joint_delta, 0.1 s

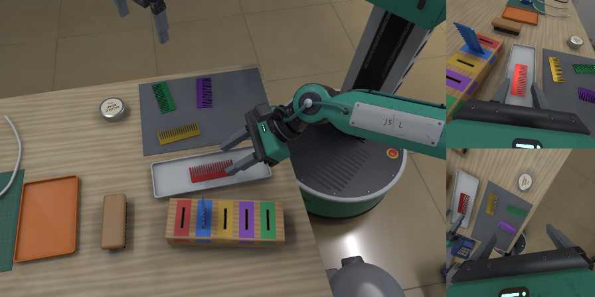R joints 103 50 -91 94 -81 98 -136, 614 -306 216, 0 0 -100, 0 -100 0, 110. L joints 86 26 -104 103 36 -45 -113, 660 -34 49, 61 -45 -65, -60 -80 0, 47. Torso joints 630. Camera 938 211 694, -38 -36 -85, -67 74 -2

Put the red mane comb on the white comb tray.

L542522508544545478491540
